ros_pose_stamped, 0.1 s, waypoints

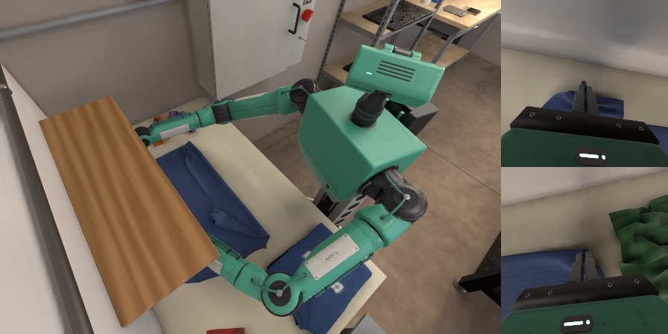R 823 -437 818, 50 14 -86, 27 -96 0, 5. L 782 49 836, 58 16 -80, 27 -96 0, 3. Base. Camera 598 348 1776, -27 -52 -81, -92 39 5
right_pose: {position: {x: 0.8234, y: -0.4367, z: 0.8185}, orientation: {x: -0.954, y: -0.130, z: -0.267, w: 0.035}}
right_gripper: {position: 0.0052}
left_pose: {position: {x: 0.7822, y: 0.0491, z: 0.8359}, orientation: {x: -0.940, y: -0.128, z: -0.314, w: 0.044}}
left_gripper: {position: 0.0031}
base: {forward: 0.0000, left: 0.0000, turn_left: 0.000}

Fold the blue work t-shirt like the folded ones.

right_pose: {position: {x: 0.8135, y: -0.4394, z: 0.8267}, orientation: {x: -0.951, y: -0.129, z: -0.278, w: 0.039}}
right_gripper: {position: 0.0063}
left_pose: {position: {x: 0.7539, y: 0.0416, z: 0.8522}, orientation: {x: -0.942, y: -0.129, z: -0.307, w: 0.044}}
left_gripper: {position: 0.0003}
base: {forward: 0.0002, left: 0.0000, turn_left: 0.000}
